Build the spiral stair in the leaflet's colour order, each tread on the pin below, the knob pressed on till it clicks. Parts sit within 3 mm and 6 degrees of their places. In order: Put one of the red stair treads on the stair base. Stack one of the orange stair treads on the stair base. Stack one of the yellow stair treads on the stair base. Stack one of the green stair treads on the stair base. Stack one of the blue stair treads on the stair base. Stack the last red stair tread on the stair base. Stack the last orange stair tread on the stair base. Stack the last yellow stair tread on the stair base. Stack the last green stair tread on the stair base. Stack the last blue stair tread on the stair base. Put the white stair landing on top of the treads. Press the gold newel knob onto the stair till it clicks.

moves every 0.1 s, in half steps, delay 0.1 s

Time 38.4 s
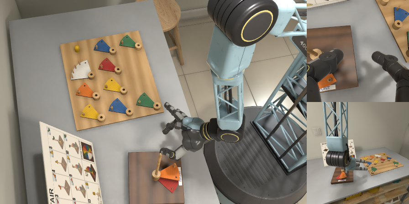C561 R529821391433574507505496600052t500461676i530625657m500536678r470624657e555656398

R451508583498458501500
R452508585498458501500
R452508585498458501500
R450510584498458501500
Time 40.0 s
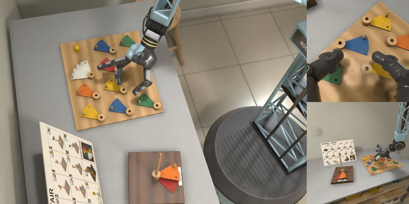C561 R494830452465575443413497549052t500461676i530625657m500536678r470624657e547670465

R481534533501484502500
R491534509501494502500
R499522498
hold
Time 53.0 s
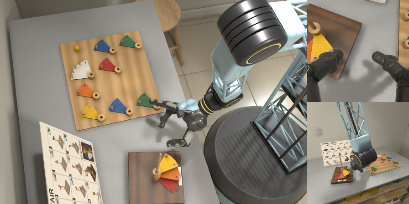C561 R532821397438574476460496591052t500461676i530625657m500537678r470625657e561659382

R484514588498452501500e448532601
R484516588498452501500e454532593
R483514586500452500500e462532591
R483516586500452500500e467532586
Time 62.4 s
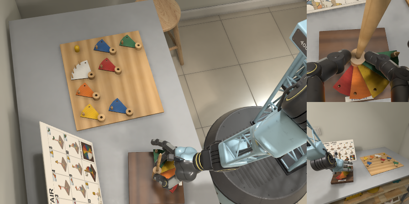C561 R525827362433574508508497600022t500476675i530595676m500522677r470594677e593664342

hold
hold
hold
hold
R503498501t500508498m500487496
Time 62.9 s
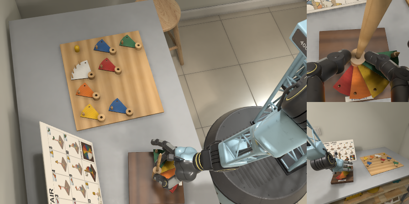C561 R525827362433574508508497600022t500476675i530595676m500522677r470594677e593664342

Rt500502499m500497499
R500498500t500499500m500501500
R500496500
Rt500499500
R503494501t500499500m500500499
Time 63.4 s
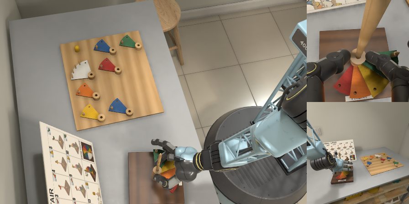C561 R525827362433574508508497600026t500475676i530595676m500524678r470594677e593663342

R513486500t500496500m500503500
R527474499t500491500i500512494m500508500r500513493
R543454504500498500500t500489500i500517491m500511500r500517491
R548440517500492500500t500490500i500517490m500510500r500520487
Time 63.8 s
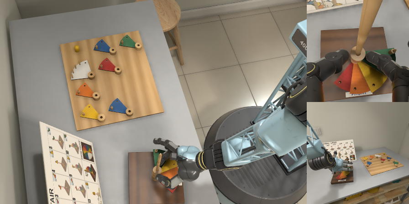C561 R527824362433574508508497600033t500471676i530598675m500527678r470597675e595660342

R530442552500482500500t500494500i500516489m500506500r500516489
R508456587500472500500i500513490r500513490e443456571
R482478603500468500500i500510492r500508493
R467496604500468500500r500504496
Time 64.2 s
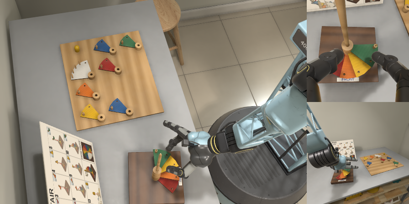C561 R534813371433574500496496600052t500462676i530619662m500536678r470620661e592649350

R455512602500468500500
R443524601499470498500r500502499e396534606
R435530603497470499500e401542608
R432534602497470499500e409546610
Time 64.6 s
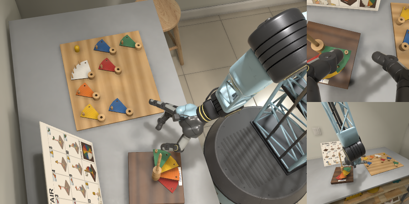C561 R524815394435574484472496596052t500461676i530624657m500536678r470625657e568654375

R432536605500470500500e418548614
R430536606500470500500e427548614
R432536602500470500500e436550614
R437538598499472498500e447550604
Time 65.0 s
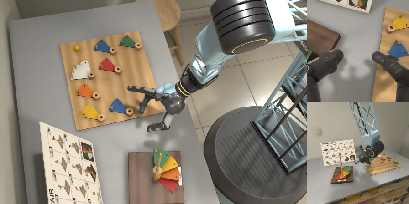C561 R511822414440574471453496588052t500461676i530624657m500537678r470625657e553663397

R443538585499476498500e457552589
R455542568500482500500e466554568
R470542546500488500500e476552545
R485540524500494500500
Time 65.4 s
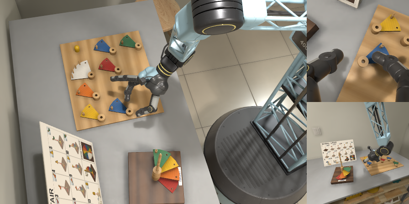C561 R500831429446575462439497579052t500461676i530624657m500537678r470625657e545674412

R497530506
R502516499
hold
R500500500
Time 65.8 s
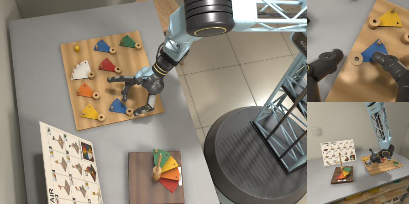C561 R499836431446575460438497578052t500461676i530624657m500537678r470625657e544678413

hold
R500504500t500503500m500498500
R500512500t500505500m500495500
R498522501
R498530501t500505500m500496500
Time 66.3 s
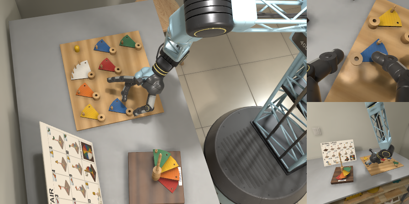C561 R499837431446575461438497578046t500464676i530624657m500534678r470625657e544680413

R500532500t500505500m500496500
R500530500t500505500m500496500e496532500
R500526500t500505500m500496500e496530497
R502522499t500505500m500496500e497524499
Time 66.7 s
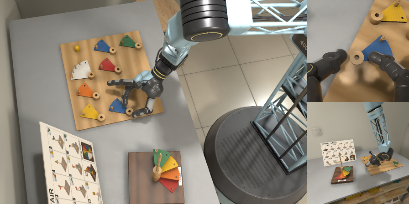C561 R499843431446575461438497578038t500469676i530624657m500529678r470625657e543685414

R502518499t500505500m500496500e498518496
R501514502t500504500m500496500
R498508501t500504500m500496500
R500504500t500501500m500499500
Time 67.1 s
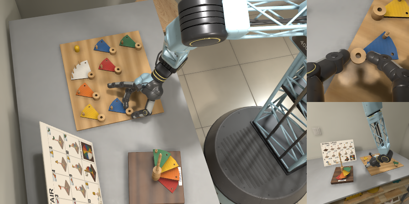C561 R499847431446575461438497578028t500474676i530624657m500525678r470625657e542689413

Rt500505498i500497503m500492497r500498502
Rt500510496i500493506m500484494r500494505
Rt500511496i500493506m500483494r500492507
R500492500i500492506m500483494r500492506
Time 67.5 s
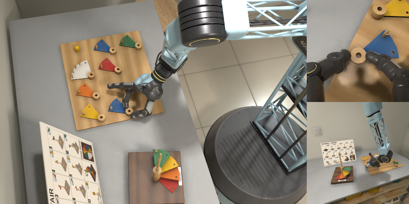C561 R499848431446575461438497578025t500476675i530622660m500524677r470622659e542690414

R500474500t500511497i500492506m500483494r500492506
R501450497i500492506m500482494r500492506
R502426487500504500500i500492505r500492505e516428483
R509412470500510500500t500511496i500492505r500492505e526410463
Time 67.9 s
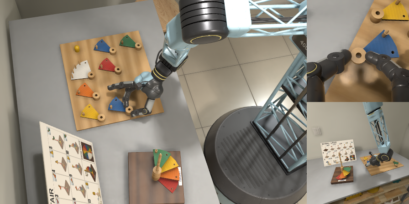C561 R499841431446575461438497579024t500477675i530611668m500523677r470611668e544681412

R515404444500518500500t500512496i500492505m500481493e539398441
R520404428500524500500i500492504r500494503e549394431
R524410414500526500500e561396419
R526414409500528500500i500496502r500495503e572402414
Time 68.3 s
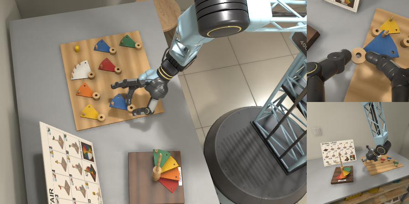C561 R502821419441574469450497586024t500477675i530600674m500523677r470603673e553659399

R528416408500532500500i500495502r500495503e582404408
R528416408500532500500e592408410
R527420411500532500500r500498500e599414410
R525424416502532499500e605424416
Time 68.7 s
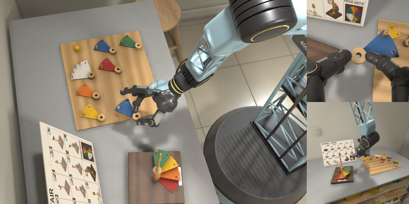C561 R508804401436574482470497595024t500477675i530595676m500523677r470598676e572640381

R522432427502530499500r500499500
R521440434500528500500r500498501e591446442
R517444439501526502500e590454447
R517446439503524501500e587458455
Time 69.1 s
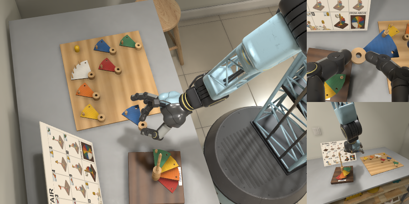C561 R512792388434575494488497599024t500477675i530594676m500523677r470596676e586630371

R518446436502524499500e585462459
R520452437500522500500e581468461
R520460437500520500500e576480459
R521478441502514499500e561494461
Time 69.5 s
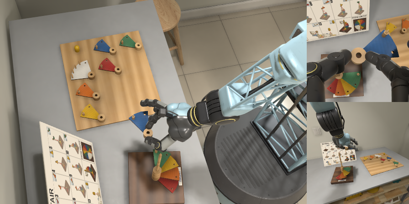C561 R516780375434575506506497600024t500477675i530594676m500523677r470595676e607621362

R516494453
R510508472
R503508489
R501502497
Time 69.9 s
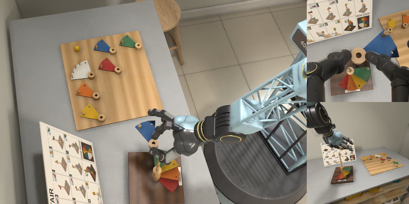C561 R519779366434575510511496599024t500477675i530594676m500523677r470595676e612622357

hold
hold
R513502491500502500500
R528504480500504500500
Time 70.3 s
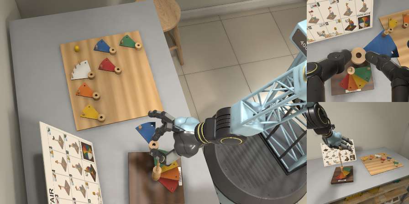C561 R519779366434575510511496599024t500477675i530594676m500523677r470595676e612622357

R532502476500506500500
R526502481
R514508492
R504514500501502502500
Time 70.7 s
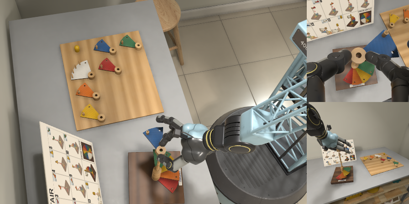C561 R525779362435575512514497599024t500477675i530594676m500523677r470595676e619623352

R500516500
R501518497500500500500
R500522500
R499528503
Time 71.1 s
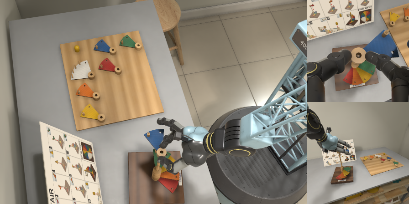C561 R526784362434574512515496599024t500477675i530594676m500523677r470595676e617626350

R498540501
R502552499
R501568502
R503580501e457564480
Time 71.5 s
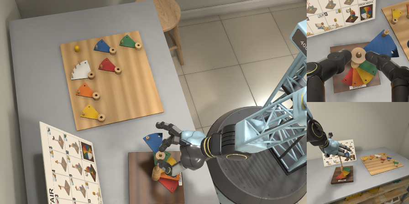C561 R525794362434574513515496599024t500477675i530594676m500523677r470595676e610634347

R500586500e458572477
R502584499e459572479
R503572501e465562485
R501560502
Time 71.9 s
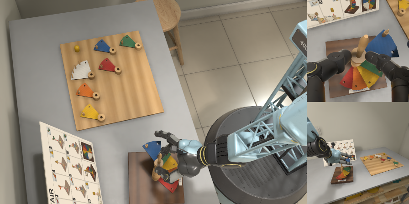C561 R525811362434574513515496599024t500477675i530594676m500523677r470595676e602649342

R502546499
R502532499
R501518502
hold
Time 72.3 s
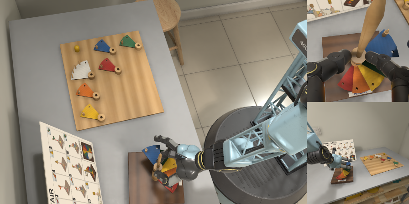C561 R525819362434574512514496599023t500477675i530594676m500523677r470595676e599656341

hold
hold
R503500501
R503506501
R503510501
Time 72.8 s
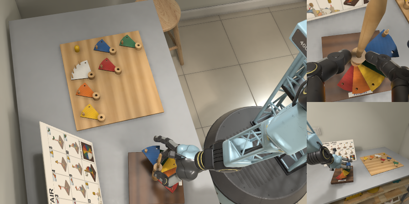C561 R525819362434574512514496599024t500477675i530594676m500523677r470595676e599656341

R501510502
R503510501500502500500
R502510499500506500500
R502510499500508500500
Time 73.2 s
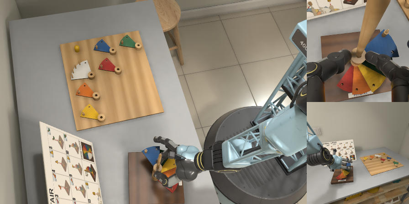C561 R525821362434574512515497599024t500477675i530594676m500523677r470595676e598658341

R502510499
R501506502
R500500500
R501500502
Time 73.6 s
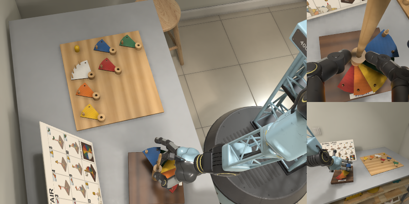C561 R525822362435574515518497598023t500477675i530594676m500523677r470595676e599660339

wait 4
R501498502t500510496m500483494
Rt500505499m500492498
R501496502t500499500m500500501
Rm500501500
R500496500
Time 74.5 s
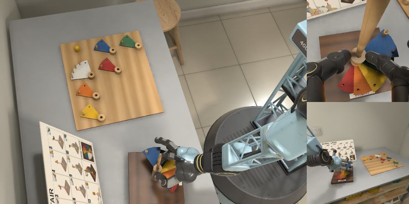C561 R525822362435574515518497598026t500475676i530594676m500524678r470595676e599659340

R502494499t500499500m500501499
R512486498t500498500m500502500
R528474496t500493500i500506497m500506500r500505497
R543452500500498500500t500490500i500516491m500509500r500516491
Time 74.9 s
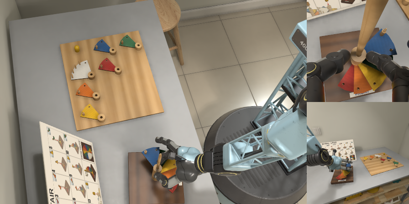C561 R527820361435574515518497598030t500473676i530595676m500526678r470595676e601656340

R551438511500494500500t500489500i500517491m500510500r500517491
R538440550500486500500i500516490m500506500r500516490
R517454591502480499500i500513490r500514490
R488478613500480500500i500512491r500511491e415472582
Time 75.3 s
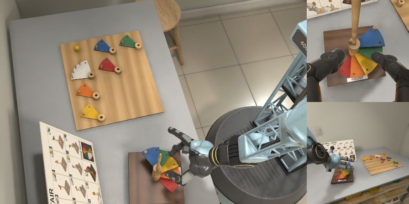C561 R535809365434574511513497599049t500463676i530612667m500535678r470612667e603646344

R469498619499486498500m500501500r500508493e401498587
R457514614499492498500i500504497e400518584
R450522613500496500500i500501499e405526581
R447526613e412532581
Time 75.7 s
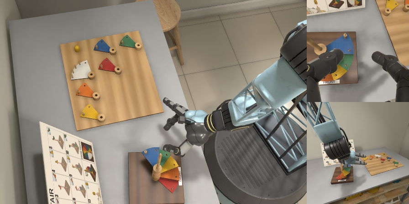C561 R531807388434575505503496600052t500462676i530624657m500536678r470623658e585643361

R444524612498498501500i500502498e417532586
R444524612e422530587
R446524611500498500500e428530591
R446524611500498500500e437530593
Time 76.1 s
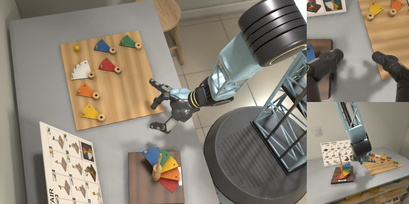C561 R519813411433574503501497600052t500462676i530623659m500537678r470624657e568650378

R445524609e443530592
R448524610500498500500e448530594
R448524610500498500500e454530595
R445524609500498500500e459530597
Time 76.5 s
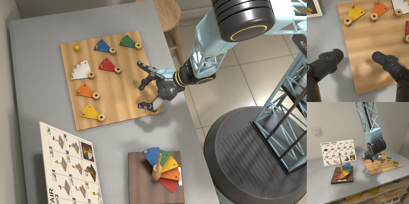C561 R507819436433574503500496600052t500462676i530623659m500537678r470624657e553658402

R445524609500498500500e464530597
R446522611500498500500e469530594
R448524610e473532594
R451524603500498500500e479532591
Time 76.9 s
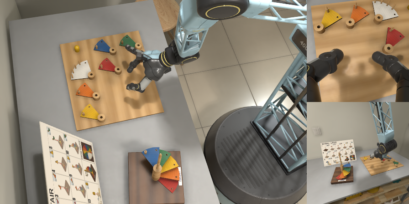C561 R497823456433575502498496600052t500462676i530623659m500537678r470624657e548663417

R454526595e483534582
R462530577e486538567
R471536556e488542550
R485538531e489542526
